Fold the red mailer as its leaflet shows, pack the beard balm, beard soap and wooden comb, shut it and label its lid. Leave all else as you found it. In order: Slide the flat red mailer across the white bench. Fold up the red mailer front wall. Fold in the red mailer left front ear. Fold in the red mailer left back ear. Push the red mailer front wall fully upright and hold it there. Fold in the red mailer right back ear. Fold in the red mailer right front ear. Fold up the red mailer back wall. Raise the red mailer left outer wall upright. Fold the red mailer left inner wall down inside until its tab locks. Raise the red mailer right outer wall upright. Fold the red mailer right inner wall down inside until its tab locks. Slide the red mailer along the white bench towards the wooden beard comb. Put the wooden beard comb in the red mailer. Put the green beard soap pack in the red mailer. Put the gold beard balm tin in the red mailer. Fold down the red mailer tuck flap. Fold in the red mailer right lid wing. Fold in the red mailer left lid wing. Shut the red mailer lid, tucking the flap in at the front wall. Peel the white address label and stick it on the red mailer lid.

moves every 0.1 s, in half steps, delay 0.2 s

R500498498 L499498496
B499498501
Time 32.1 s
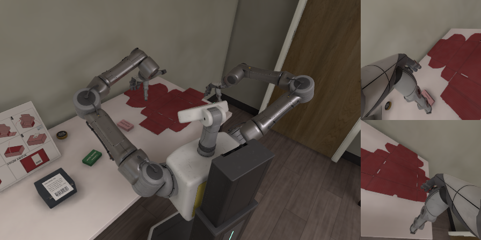C539 R568705561500600500441500581104t509490633i525612635m507613635r489613631e656640496 L465687535500600500559500419104t509510633i525388635m506387635r489387631e423650449

L500498498 B497492503
B494485506
R506498497 B492477510
B489469513
B486462515
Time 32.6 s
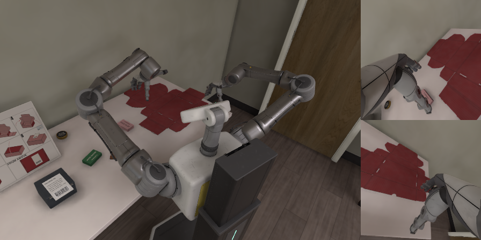C539 R570705562500600500440500580104t509490633i525612635m507613635r489613631e659640498 L466687535500600500560500420104t509510633i525388635m506387635r489387631e426650449

B484456517
B482450520
B481446522
B479442524
B478438525
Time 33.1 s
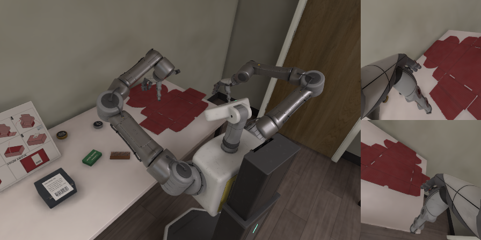C539 R584705571500600500435500576104t509490633i525612635m507613635r489613631e675640511 L483687537500600500565500424104t509510633i525388635m506387635r489387631e446650448

B478435526
B477434527
B477434527
B477434527
B477436526
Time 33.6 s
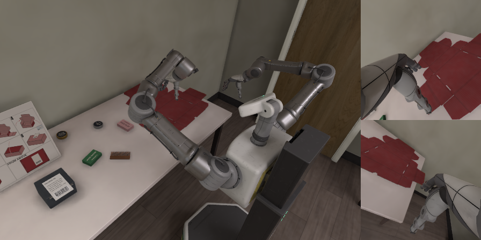C539 R601705584500600500428500570104t509490633i525612635m507613635r489613631e699640534 L503687541500600500571500430104t509510633i525388635m506387635r489387631e477650449

B478438525
B479441524
B480445522
B482450520
B484456518
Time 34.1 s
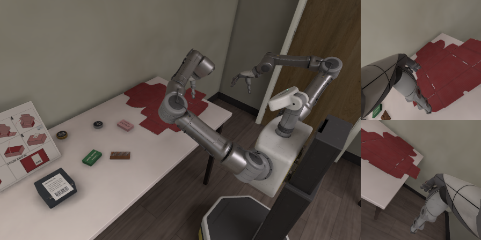C539 R620705601500600500421500562104t509490633i525612635m507613635r489613631e720640560 L527687547500600500579500438104t509510633i525388635m506387635r489387631e508650453

B487462516
B489469513
B491476510
B494483506
B497491503
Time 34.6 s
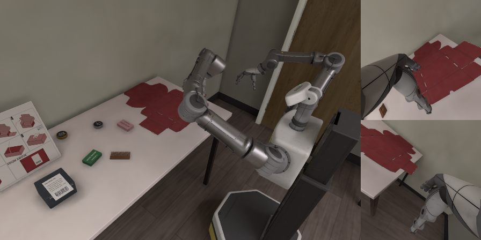C539 R630705611500600500418500557104t509490633i525612635m507613635r489613631e733640578 L540687552500600500582500443104t509510633i525388635m506387635r489387631e528650457

hold
hold
hold
hold
hold
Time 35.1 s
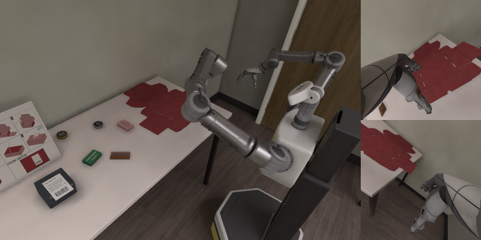C539 R631705613500600500417500556104t509490633i525612635m507613635r489613631e736640581 L542687553500600500583500444104t509510633i525388635m506387635r489387631e532650458

R502494498 L502494498
R499480496e497486505 L499480496e500484502
R501462496e497470505 L499464496e500468502
R502452498e499462504 L501452496e500460502
R502454498e499464504 L501454496e501462504
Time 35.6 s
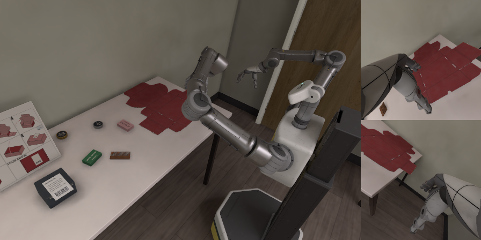C539 R631702613500600500417500556104t509490633i525612635m507613635r489613631e736638581 L542684553500600500583500444104t509510633i525388635m506387635r489387631e532648458

R502462498e497466507 L500462498e501464504
R502476498e497472509 L500476498e498474502
Re497488507
hold
hold
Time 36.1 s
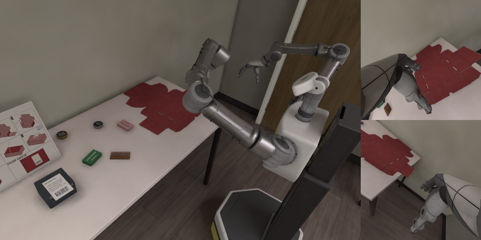C539 R631693613500600500417500556104t509490633i525612635m507613635r489613631e736628581 L542675553500600500583500444104t509510633i525388635m506387635r489387631e532638458

hold
hold
L502500498
L506504501503498493500
L518514509509498482500
L531522515513496469500e488528502
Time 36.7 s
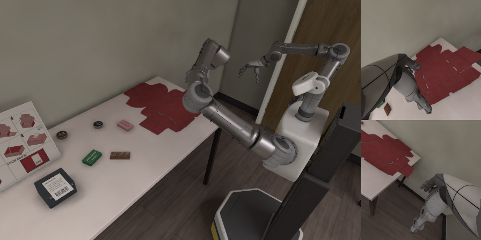C539 R631693613500600500417500556104t509490633i525612635m507613635r489613631e736628581 L543675553501600500583500444104t509510633i525388635m506387635r489387631e532638458

L542528522517492457500e486534500
L553528530523486444500e482548501
L562524534527480427500e478566500
L565514538528472412500e475580494
L561496541528464398500e476586492
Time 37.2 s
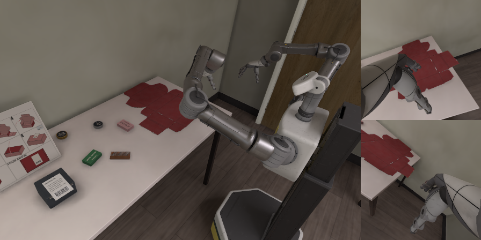C539 R631693613500600500417500556104t509490633i525612635m507613635r489613631e736627581 L555682561538591517582475449104t509510633i525388635m506387635r489387631e529646458

L548474543523456383500e478598489
L522450545521448367500e482606487
L487432545517442357500e483616483
L446422541514442352500e491612483
L408418535514444352500e499606480
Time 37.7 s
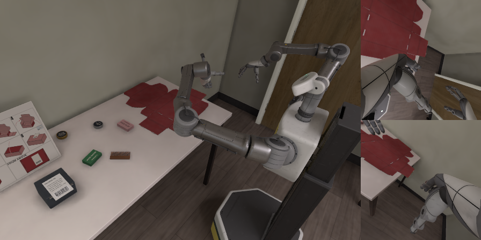C539 R631693613500600500417500556104t509490633i525612635m507613635r489613631e736628581 L569673575581512558538415464104t509510633i525388635m506387635r489387631e523669456

L379428526514448360500e504594485
L361442517515450368500e509586490
L349464508516450376500e512576496
L346486499516450384500e514566502
L346516487512448389500e515558504
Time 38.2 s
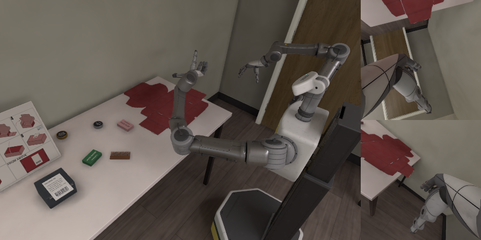C539 R631693613500600500417500556104t509490633i525612635m507613635r489613631e736628581 L536651584503438579445433449104t509510633i525388635m506387635r489387631e523693452

L350546476511448391500e515554506
L357576467505450394500e515548506
L363592455505450396500e516542510
L375604443502450398500e516538512
L389610431500450401500e514532512
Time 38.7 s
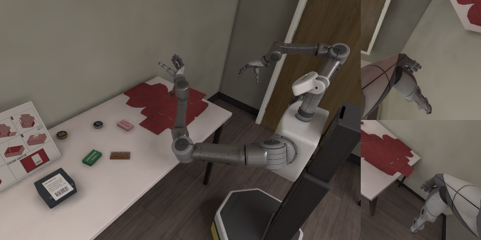C539 R631693613500600500417500556104t509490633i525612635m507613635r489613631e736628581 L492663579420476555443502418104t509510633i525388635m506387635r489387631e526706451

L409610424498452401500e514526514
L430602420497458405500e510516515
L453594421493464410500e508508513
L476582425494472416500e504502513
L498566436495480422500e504500513
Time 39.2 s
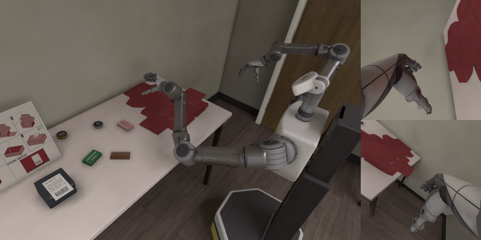C539 R631693613500600500417500556104t509490633i525612635m507613635r489613631e736628581 L466696559419556518499529404104t509510633i525388635m506387635r489387631e529714453

L511554445495486430500e504498513
L521542454494492440500e502496512
L524530462496496450500e502496510
L525520470497500458500e501496508
L523512478497502470500e501496508
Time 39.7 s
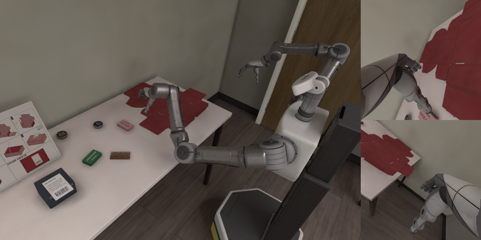C539 R631693613500600500417500556104t509490633i525612635m507613635r489613631e736627581 L469713544465593506526516405104t509510633i525388635m506387635r489387631e530715455

L516506485499500480500
L507500491498500490500
L501498496499500496500
L502498498
L502498498
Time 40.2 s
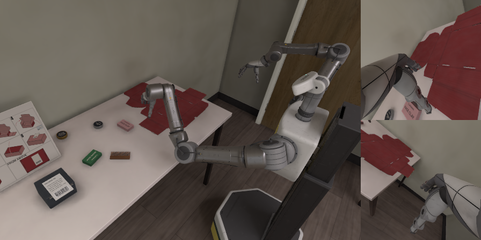C539 R631693613500600500417500556104t509490633i525612635m507613635r489613631e736627581 L474717539490599504529507404104t509510633i525388635m506387635r489387631e530715456

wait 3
L501496496
hold
hold
L499498496
hold
hold
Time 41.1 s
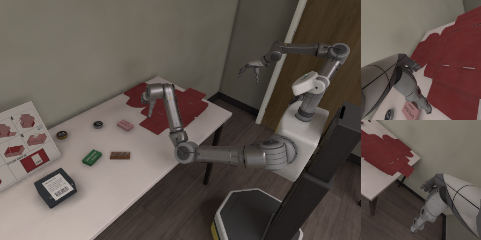C539 R631693613500600500417500556104t509490633i525612635m507613635r489613631e736627581 L475716539490599504529507405104t509510633i525388635m506387635r489387631e530715456

R499496496
R493494497496500503500
R485490496493502507500
R477486496489502510500
R469480495484504513500
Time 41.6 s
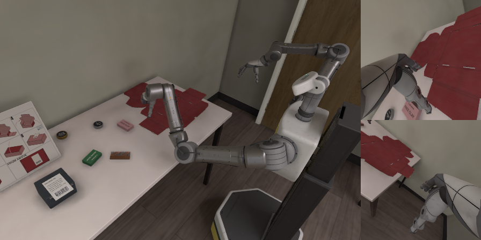C539 R630693613499600498417500556104t509490633i525612635m507613635r489613631e736628582 L474716539490599504529507405104t509510633i525388635m506387635r489387631e530715456

R458476493479504518500
R452468494473504521500
R448460492469506523500
R446454493464506526500
R444444495456506531500
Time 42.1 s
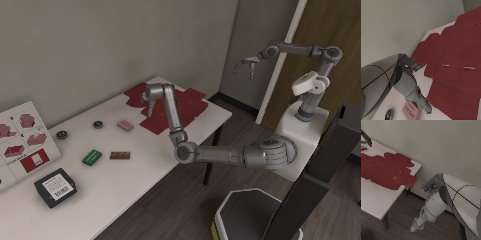C539 R618686611483596479420499560104t509490633i525612635m507613635r489613631e733636590 L474716539490599504529507405104t509510633i525388635m506387635r489387631e530715456

R445434501451506534500e472576551
R450426506445506535500
R456422505435504539500
R455428485422500545500
R455456451414500544500e479600530
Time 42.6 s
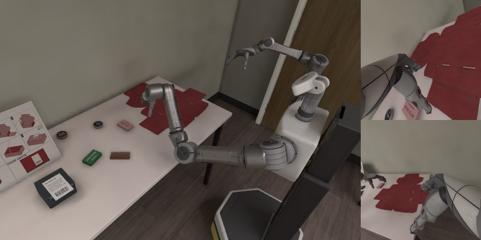C539 R602668610456568442423504563104t509490633i525612635m507613635r489613631e727654603 L474716539490599504529507405104t509510633i525388635m506387635r489387631e530715455

R459490422412502535500e496576513
R468518416408510519500e508558501
R477544431401520504500e515562495 L501498496
R482560462397528492500e519558495
R486556512398536486500e515552493
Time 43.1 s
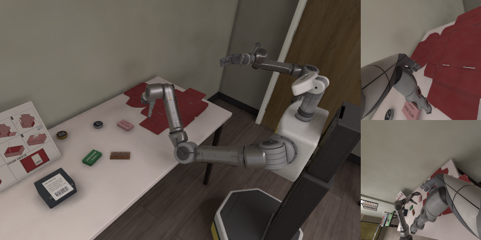C539 R592659596443500418421525555104t509490633i525612635m507613635r489613631e725674608 L474716539490599504529507405104t509510633i525388635m506387635r489387631e530715455

R486536573400544486500e506550499
R490514623405548487500e496550499
R497508655403550491500
R504528672389552492500e475560506
R506544687370556499500e447578513
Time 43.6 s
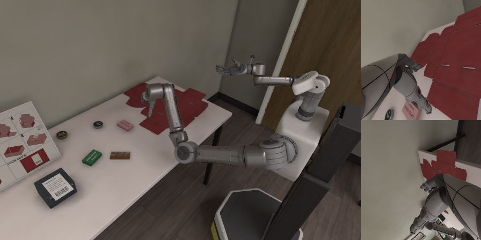C539 R586668614418447479443578526104t509490633i525612635m506613635r489613631e728689607 L474716539490599504529507405104t509510633i525388635m506387635r489387631e530715455

R498554675367556507500e420588517
R485558642377552514500
R471560606385548517500
R457564574389546516500
R447566545393542515500
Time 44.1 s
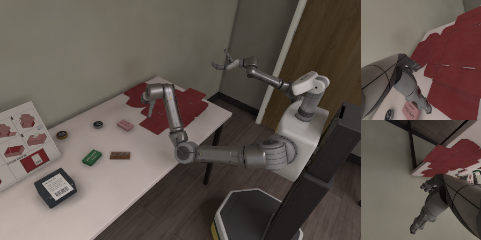C539 R585684663432476570436566461104t509490633i525612635m506613635r489613631e713708610 L474716539490599504529507405104t509510633i525388635m506387635r489387631e530715455

R436566519399538512500
R428560493404536510500
R424550472412534504500
R422542456417532501500
R424532444425528498500
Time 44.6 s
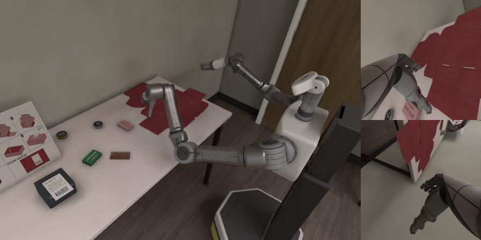C539 R570706670460548578414510450104t509490633i525612635m506613635r489613631e681719611 L474716539490599504529507405104t509510633i525388635m506387635r489387631e530715455

R429522435432526495500
R434516430440524494500
R440510431448522492500
R449504433456518491500e421486476
R456500438462516490500
